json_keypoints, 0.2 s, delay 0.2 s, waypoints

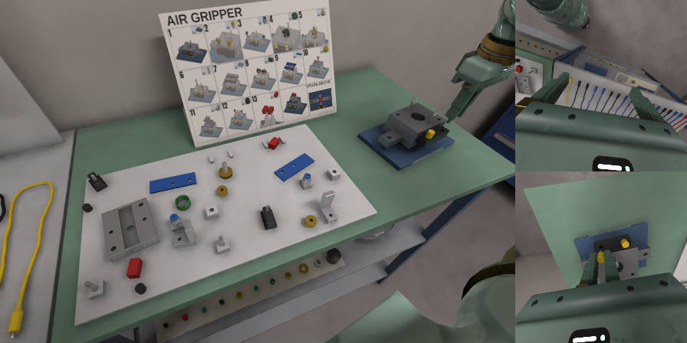R 360 -643 979, 1 1 -100, 1 100 1, 13. L 268 410 1124, 0 0 -100, 0 100 0, 110. Base. Head -29 49. Camera 159 -38 1310, 58 -32 -75, -48 -88 0
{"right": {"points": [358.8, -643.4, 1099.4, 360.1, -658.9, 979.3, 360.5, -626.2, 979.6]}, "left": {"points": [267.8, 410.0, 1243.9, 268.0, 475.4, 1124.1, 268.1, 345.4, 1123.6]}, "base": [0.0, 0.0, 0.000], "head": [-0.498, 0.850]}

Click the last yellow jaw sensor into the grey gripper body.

{"right": {"points": [359.8, -643.0, 1097.5, 361.4, -652.3, 977.4, 361.6, -632.3, 977.6]}, "left": {"points": [267.7, 410.4, 1243.8, 267.9, 475.9, 1124.1, 268.0, 345.9, 1123.6]}, "base": [-0.1, -0.1, 0.000]}
